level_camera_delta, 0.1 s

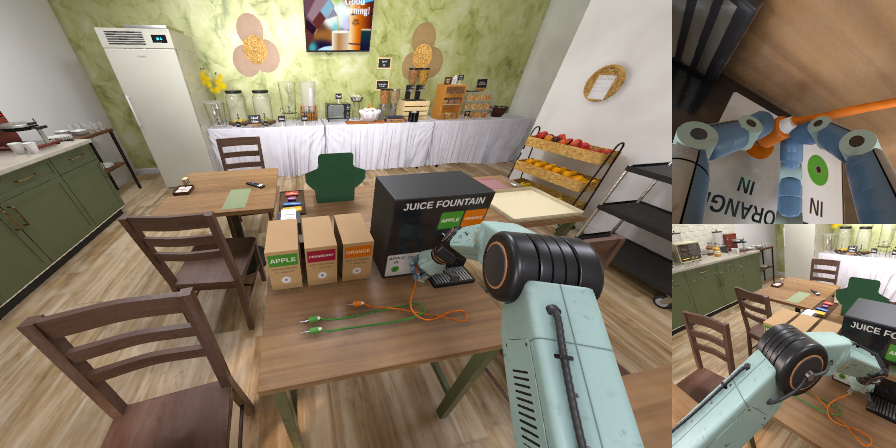R 309 640 614, -19 90 40, -94 -5 -34, 10, tips 0 -17 146, 7 9 145, -4 9 143. Base. Camera 1496, 0 56 83, 100 0 0

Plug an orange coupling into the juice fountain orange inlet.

R496500514500500508517t500531480i469477470m523480475 B500500500
